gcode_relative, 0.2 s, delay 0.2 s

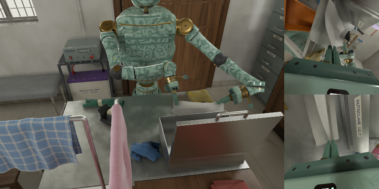R 472 149 68, 62 17 -77, 78 3 63, 2. L 479 391 66, 3 -88 -47, 32 -44 84, 2. Base. Camera 1332 -43 769, -81 0 -59, 2 100 -3

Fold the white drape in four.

T1 G91 G1 X4.1 Y0.0 Z12.9 A-0.5 B2.9 C-0.4 S3.0
T2 G91 G1 X4.4 Y-0.1 Z11.6 A-0.2 B4.6 C4.2 S3.0
